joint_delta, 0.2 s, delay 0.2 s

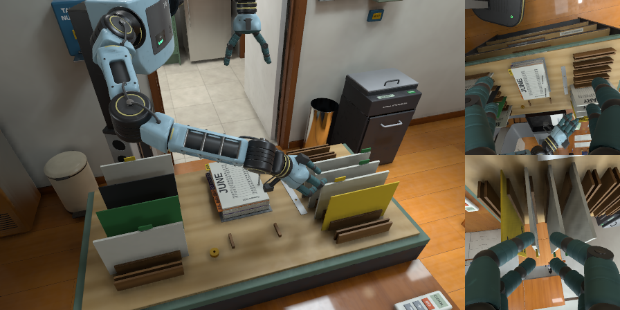R joints 49 59 -58 66 -69 35 49, 650 -385 175, 68 39 -62, -41 90 12, 17, tips 19 -17 131, 19 17 131, -19 17 131, -19 -17 131. L joints 117 13 -100 95 -64 71 91, 418 -71 372, 5 -22 -97, 97 23 0, 112, tips 19 66 131, 19 -66 131, -19 -66 131, -19 66 131. Torso joints 844. Base. Camera 534 -999 768, -14 75 -65, 99 17 -2

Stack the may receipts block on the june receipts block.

R576471435467376530573501t500500500i500500500m500500500r500499500 B500500500
